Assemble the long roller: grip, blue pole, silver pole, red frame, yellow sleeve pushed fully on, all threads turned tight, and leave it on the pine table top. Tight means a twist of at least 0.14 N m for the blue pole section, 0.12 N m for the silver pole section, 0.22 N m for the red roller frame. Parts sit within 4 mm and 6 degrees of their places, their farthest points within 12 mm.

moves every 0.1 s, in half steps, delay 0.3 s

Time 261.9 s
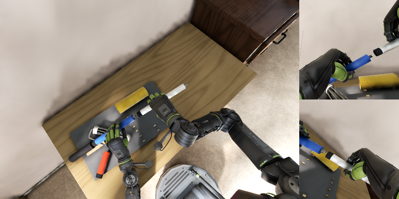C569 R503662311488587548440455566020t516530624i521565626m504564625r487563622l472562609e584672295 L462680291490532594546585476023t516473624i521435626m504435625r488436621l472437609e485702166

Rt499511497m500498500
L500498497
Rm500499500r500498499
Ri500494498
Rt498510497r500499500 L500498497
hold
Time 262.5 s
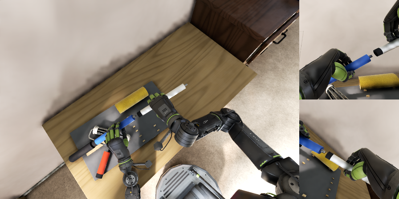C569 R503662311488587548440455566020t516529624i521565625m504564626r487563622l472561609e584672295 L462680291490532594546585476023t516473624i521435626m504435625r488436621l472437609e485702166

Rt498511497i500494499
Rt499513496i500494499m500498499r501497499
R497496498502498497500t499514496i500493498
R488496499503498492500t499513496 Ll501502500
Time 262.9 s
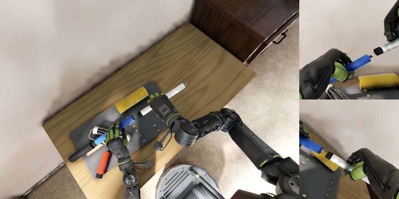C569 R503662311488587548440455566020t515529624i521565625m504564626r487563622l472561609e584672295 L462680291490532594546585476023t516473624i522435626m504435625r488436621l472437609e485702166

R487496498503498492500
R491496499502498494500
R496496499502498497500t500514496
R498498499i499492498
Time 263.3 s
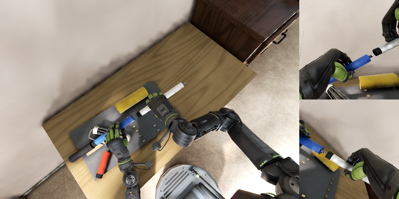C569 R502662312490587549438457565020t515530624i521565625m504564625r488563622l472561609e583671295 L462680291490532594546585476023t516473624i522435626m504435625r488436621l473437609e485702165

R500498497501500498500t500515495e499494504
Rm501497499
Ri500492498
hold
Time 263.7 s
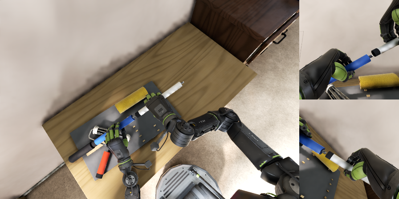C569 R501662312492586550436457564020t515530624i521565625m504564625r488563622l472561609e582670295 L462680291490532594546585476023t516473624i522435626m504435625r488436621l473437609e485702165

hold
R501498498501502498500
R501498498502502497500
R501498498502502497500
R502498501502502497500
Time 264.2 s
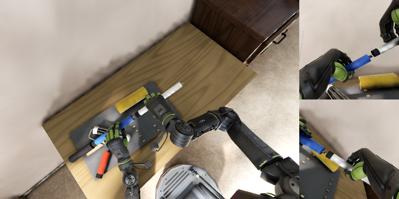C569 R501662312492586550436457564020t516530624i521565625m505564625r488563622l472561609e582669296 L462680291490532594546585476023t516473624i521435626m504435625r488436621l473437609e485702165

hold
hold
hold
R499498494
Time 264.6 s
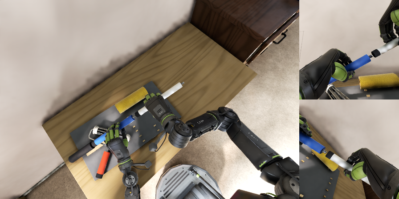C569 R501662312495586551436458564020t516530624i521565625m505564625r488563622l472561609e581669295 L462680290490532594546585476023t516473624i522435626m504435625r488436621l473437609e485703165

R496500492503502500500
R495502494
R494500495
R495500494
R496500495
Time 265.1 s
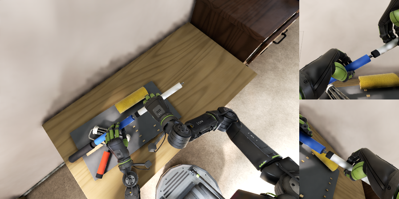C569 R500663311495586551436458564020t516530624i521565625m505564625r488563622l472561609e580669295 L462680291490532594546585476023t516473624i521435626m504435625r488436621l473437609e485703165

hold
R500498497
hold
hold
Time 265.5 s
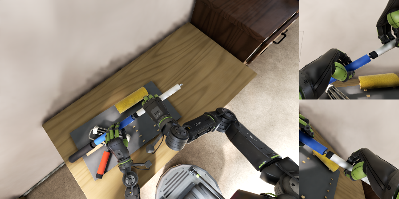C569 R499663311496585552436458564020t516530624i521565625m505564625r488563622l472561609e578669294 L462680291490532594546585476023t516473624i522435626m504435625r488436621l473437609e485703165

R503496500
Lt502464485r501506498l499502500
hold
hold
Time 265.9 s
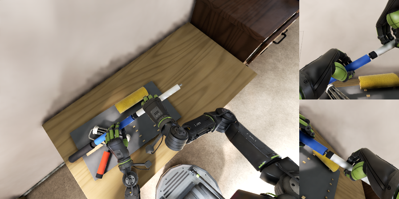C569 R498664310496585552436458564020t516530624i521565625m505564625r488563622l472561609e578669294 L462680291490532594546585476023t516473624i522435626m504435625r488436621l473437609e485703165

R500498497
R498500496
R496500495
R496500495498500499500
R497498498488504493500 Lr501505498l501503499
R497496500478510486500
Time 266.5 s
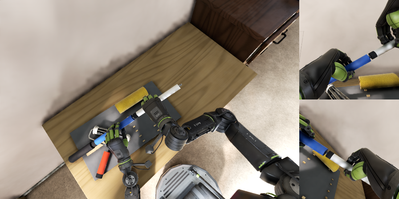C569 R498664310496585552436457564020t516530624i521565625m505564625r488563622l473561609e578669294 L462680291490532594546585476023t516473624i522435626m504435625r488436621l472437609e485702165

R496494502475512484500
R496494502472512484500e465464497
R498494503472514484500e472452504 L504496498r500505498l500502500
R499494502473514486500e476452505
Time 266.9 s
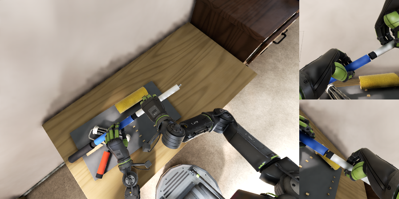C569 R498664310500588547437464569020t515530624i521565625m505564625r488563622l472561609e574667293 L462680290490532594546585476023t515473624i521435626m504435625r488436621l473438609e485702165

R499496502473512486500e479452505
R500494503477510488500
R500494503486506492500e489472502
R502496501494504495500
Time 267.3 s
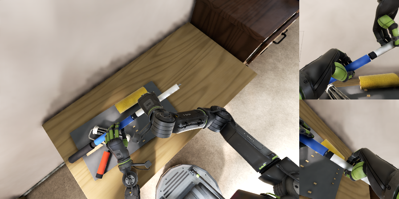C569 R497664310515595527441487580020t515530624i521565625m505564625r488563622l472561609e567658293 L462680290490532594546585476023t515473624i521435626m504435625r488436621l473437609e485702165

hold
hold
hold
hold
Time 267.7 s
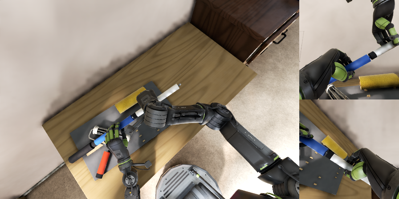C569 R497664311525596511447504584020t515530624i521565625m505564625r488563622l472561609e565652294 L462680290490532594546585476023t516473624i521435626m504435625r488436621l473437609e485702165

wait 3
R503498500t500508498i500496499m500499499r500498499
Rt499500500i500499500m500499500r500499500
Rt500498500i500502500m500502500r500502500l500502500
R503496500t500496500i500504500m500504500r500505500l500505500
Rt500492500i500509500m500509500r500512500l500513500
Rt500492500i500507500r500510500l500513500
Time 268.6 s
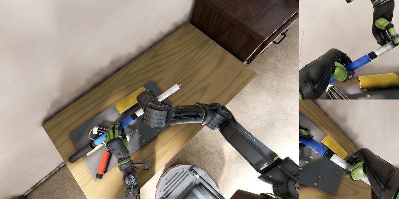C569 R497664311524596511447504585021t515529624i521565625m505565625r488563622l472561609e565652294 L462680290490532594546585476023t516473624i521435626m504435625r488436621l473437609e485702165

Rt500495500i500504500r500506500 L501496498500500500500
hold
hold
hold
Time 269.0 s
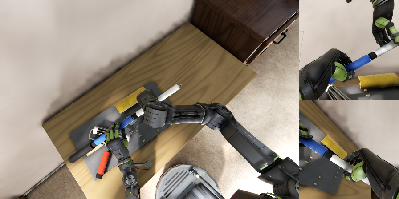C569 R497663311525596511447504585036t515522624i521573625m505572625r488574622l473573609e565652294 L462681290490532594546585476023t515473624i521435626m504435625r488436621l473437609e485703165

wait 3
Lt503464485r500504499l501503499
R509496501502498501500e511496508
R520490507505496506500e527490520
R532484514510494510500e546494529
R543480519515492513500
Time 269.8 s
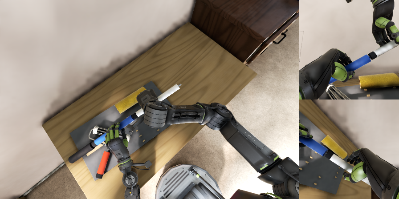C569 R497663311525596511447504585039t515520624i521574625m505574625r488575622l473576609e565652294 L462681290490532594546585476023t516473624i521435626m504435625r488436621l473438609e484702165

R552476523517490517500
R560472527520490520500
R564472527520488520500
R563472529520488520500
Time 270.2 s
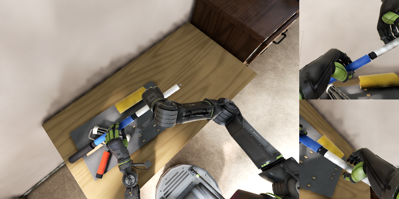C569 R503661314517597519443494582039t515520624i521574625m505574625r488575622l473576609e574651299 L462681290490532594546585475023t516473624i521435626m504435625r488436621l473438609e484702165

R557474527519490519500
R547478520517492515500 L501496498
R537484514513494512500 Ll500501500
R524488508509496509500
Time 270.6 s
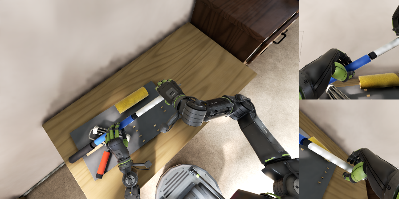C569 R516655321500594535439472574039t515520624i521574625m505574625r488575622l473576609e593655305 L462680290490532594546585476023t516473624i521435626m504435625r488436621l473438609e484702165

R514492505505498504500e526496502
R506496502502498501500
R503498500
hold
